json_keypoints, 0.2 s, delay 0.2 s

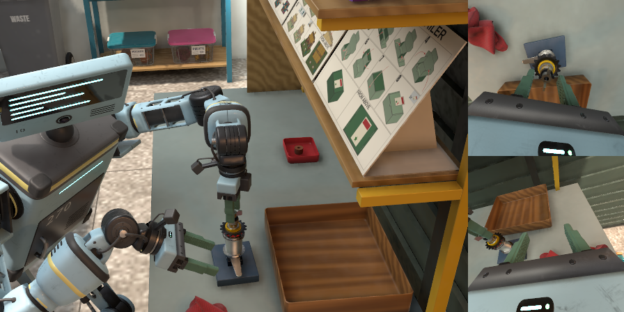R 635 -119 229, 70 51 -50, 59 -81 -1, 70. L 576 93 188, 0 0 -100, -24 97 0, 46. Base. Camera 1126 -899 1062, -41 74 -53, 88 47 -1
{"right": {"points": [550.5, -180.2, 288.6, 608.2, -82.3, 229.1, 660.9, -155.5, 228.3]}, "left": {"points": [575.4, 93.6, 307.5, 568.0, 125.3, 187.4, 583.8, 61.5, 187.6]}, "base": [0.0, 0.0, 0.000]}

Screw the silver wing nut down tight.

{"right": {"points": [550.6, -180.2, 288.5, 608.3, -82.4, 229.0, 661.1, -155.6, 228.2]}, "left": {"points": [602.6, 70.8, 307.4, 593.9, 101.7, 187.2, 614.1, 39.1, 187.7]}}
